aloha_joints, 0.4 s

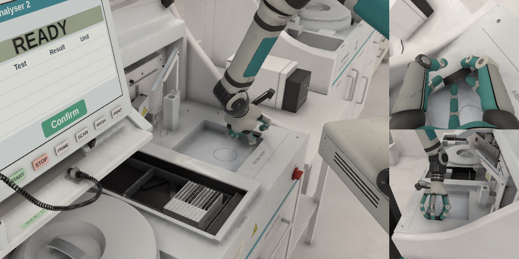R joints -37 55 102 -73 44 -34, 584 185 55, 47 -47 -74, -53 53 -67, 54, tips 0 -35 147, 33 -11 147, 20 28 146, -20 28 147, -34 -11 147. Torso joints 878. Camera -553 695 792, 82 -24 -52, -26 -96 4
[-0.640, 0.958, 1.787, -1.281, 0.760, -0.586, 0.34, 0.000, -0.035, 0.147, 0.033, -0.011, 0.147, 0.020, 0.028, 0.146, -0.020, 0.028, 0.147, -0.034, -0.011, 0.147, 0.878]

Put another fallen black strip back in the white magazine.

[-0.657, 0.995, 1.770, -1.326, 0.802, -0.527, 0.34, 0.000, -0.035, 0.147, 0.034, -0.011, 0.146, 0.020, 0.028, 0.146, -0.020, 0.028, 0.147, -0.034, -0.011, 0.147, 0.878]
